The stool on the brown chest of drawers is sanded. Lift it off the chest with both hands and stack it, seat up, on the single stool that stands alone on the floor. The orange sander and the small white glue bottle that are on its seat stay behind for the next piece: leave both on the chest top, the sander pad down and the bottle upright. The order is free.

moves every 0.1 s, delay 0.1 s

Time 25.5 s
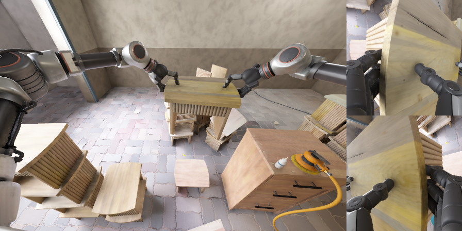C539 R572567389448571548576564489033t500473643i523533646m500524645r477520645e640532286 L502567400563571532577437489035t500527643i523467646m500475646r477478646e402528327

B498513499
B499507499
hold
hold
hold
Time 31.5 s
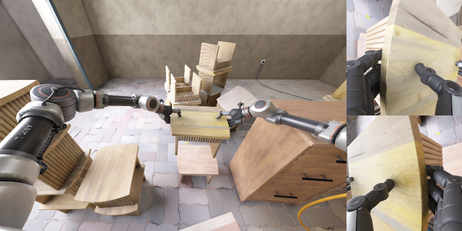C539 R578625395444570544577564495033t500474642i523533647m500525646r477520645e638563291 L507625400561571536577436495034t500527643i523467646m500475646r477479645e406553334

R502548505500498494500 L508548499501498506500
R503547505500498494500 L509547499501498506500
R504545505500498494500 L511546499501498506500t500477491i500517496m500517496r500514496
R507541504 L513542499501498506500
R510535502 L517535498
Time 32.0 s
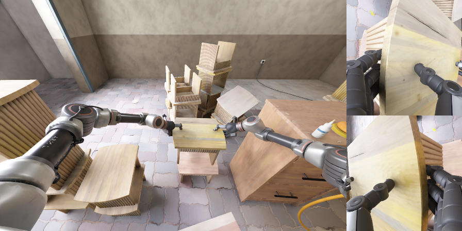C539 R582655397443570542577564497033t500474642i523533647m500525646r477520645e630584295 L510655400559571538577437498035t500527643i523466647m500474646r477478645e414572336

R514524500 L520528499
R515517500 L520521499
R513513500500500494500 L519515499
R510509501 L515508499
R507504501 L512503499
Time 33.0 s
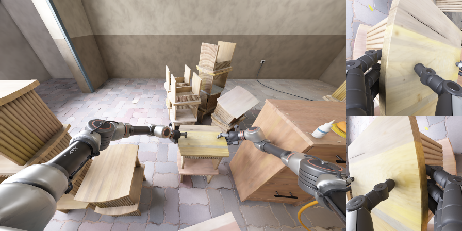C539 R591672397442570542576565498032t500475642i523533647m500525646r477520645e621598295 L520672399559571539578437498035t500527643i523466647m500474646r477478645e427590334

R500503504 L505504502
R499505504 L505506502
R499504504 L504505502
R499504503 L504504501
R499503503 L504503501
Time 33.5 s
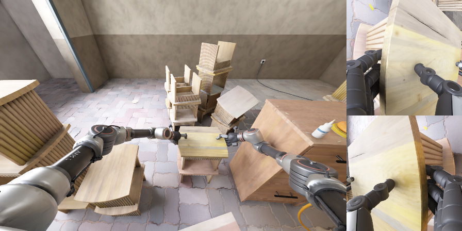C539 R591677398442570542576564498032t500475642i523533647m500525646r477520645e616602297 L520677400559571539578437498034t500527643i523466647m500474646r477478645e428595332

R498502503 L504503501
R499501503 L504501500
R499500501 L504500499
R499500501500499494500 L505500499500500506500
hold
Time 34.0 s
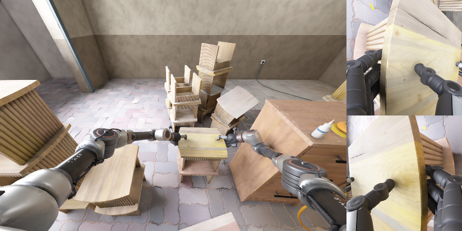C539 R592679399442570542576564498032t500475642i523533647m500524646r477520645e612604299 L520680401559571539577437498034t500527643i523467647m500475646r477479645e430599330

hold
R498502502t500517494i500486497m500488497r500491498 L505502500t500483495i500513497m500512497r500510498
Rt500506498i500495499m500496499r500497499 Lt500494498i500505499m500504499r500503499
Rt500499500i500501500m500501500r500501500 Lt500501500i500499500m500500501r500499500
Rt500499500i500501500m500501500r500502500 Lt500501500m500499500r500498500
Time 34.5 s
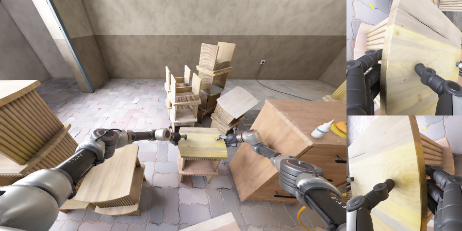C539 R592679399442570542577564498033t500474642i523533647m500525646r477520645e610605300 L520680401559571539578437498036t500527642i523466647m500474646r477479645e430599331

Rt500498501i500502500m500501500r500502500 Lt500502501i500498500m500499500r500498500
Rt500497501i500501500m500501500r500502500 Lt500502501i500498500m500500499r500498500
Rt500494501i500504499m500506500r500507500 Lt500506501i500496500m500495500r500493501
R499502501t500485502i500511499m500514500r500519501 Lt500515502i500490500m500487500r500482501
Rt500477502i500518499m500522500r500525501 Lt500523501i500483499m500479499r500473500
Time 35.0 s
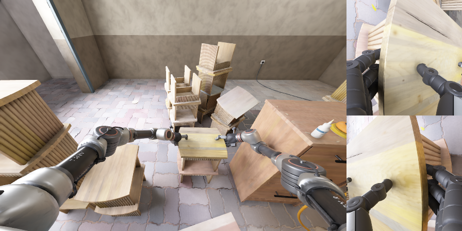C539 R592680400445572542579561498043t500469643i523538647m500530646r477526645e611604300 L521680401556573539580440498046t500532643i523461647m500468646r477472646e432597332

Rt500471501i500516500r500522501 Lt500527500m500480499r500478500
R500500500500500499500t500483500i500508500r500513500 Lt500514500i500493499m500489500r500488500
Rt500494500i500501500m500504500 Lt500504500i500500499m500497500r500497500
R501499500500500499500t500502500i500497500 Li500503500
R502498500500500497500i500497500 L499499500500500503500
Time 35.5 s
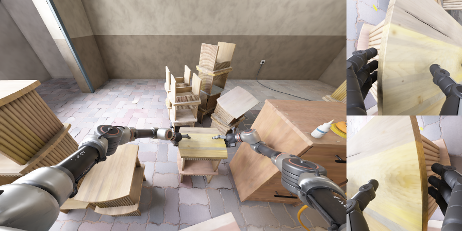C539 R591680400446573542580560498087t500445645i523553646m500550646r477549646e611603300 L521680401555574539581441498087t500554644i523448646m500449646r477449646e433596333

R504497500500500494500 L497497500500500507500
R505497500500500491500t500501500 L494495500500500510500
R507496500499500489500i500499500 L493495500500500512500
R507494500499500487500 L492495500500500515500
R509493500499500484500 L491493501500500517500e523472507
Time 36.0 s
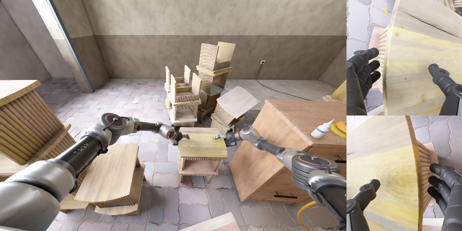C539 R594679400458581541588547498084t500448645i523551646m500550646r477550646e617598300 L518679401543581540589454498085t500552644i523450646m500450646r477450646e439584337

R508491499499500483500e510467509 L490486501500500517500e517475505
R508485499500500484500e508462510 L491479501500500515500e510475505
R505469498500500490500 L499465502500500509500e501477504
R501454497 L509454504e495477503
R494451493 L519453508e504482502
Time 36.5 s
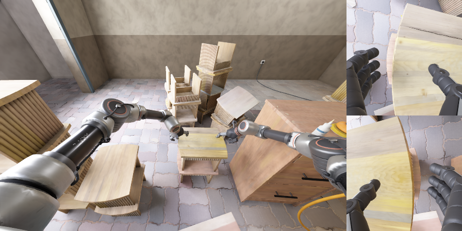C539 R598668399479588542597524498084t500448645i523550646m500550646r477550646e623579303 L515666402523589540597476498085t500552644i523450646m500450646r477450646e445570340

R487456489 L527458510
R486463488 L527465510
R488468489e510479493 L523471509
R489473492e508485495 L519477508
R492479494 L514483506
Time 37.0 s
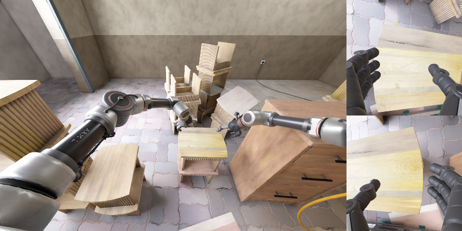C539 R593646394480588542597524497084t500448645i523550646m500550646r477550646e631560300 L528646407522589540597477498085t500552644i523450646m500450646r477450646e451562340

R495490496 L507491504
R499497499
hold
hold
L500500500
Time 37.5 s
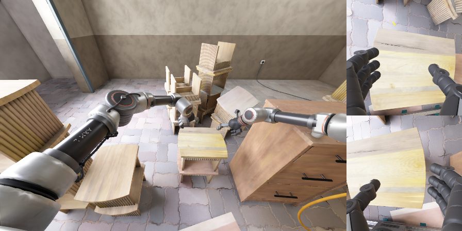C539 R591642392479589541597524498084t500448645i523550646m500550646r477550646e632556299 L530642409523589540597476498085t500552644i523450646m500450646r477450646e455561339

hold
hold
hold
hold
hold
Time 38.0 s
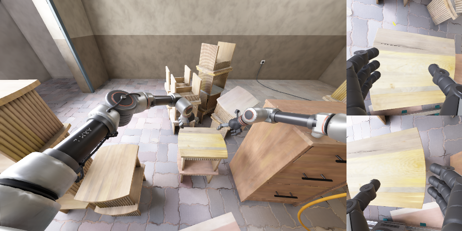C539 R591642392479589541597524498084t500448645i523550646m500550646r477550646e632556299 L531642409523589540597476498085t500552644i523450646m500450646r477450646e455561339

hold
hold
hold
hold
hold
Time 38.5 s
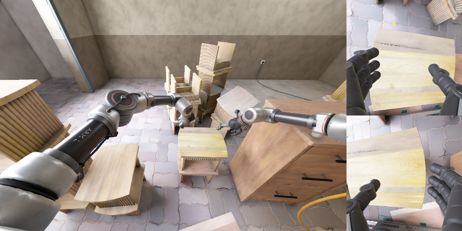C539 R591642392479589541597524498084t500448645i523550646m500550646r477550646e632556299 L531642409523589540597476498085t500552644i523450646m500450646r477450646e455561339

hold
hold
hold
hold
hold
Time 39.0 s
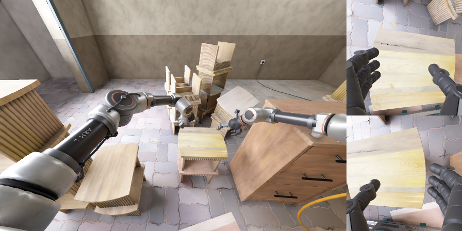C539 R591642392479589541597524498084t500448645i523550646m500550646r477550646e632556299 L531642409523589540597476498085t500552644i523450646m500450646r477450646e455561339

done
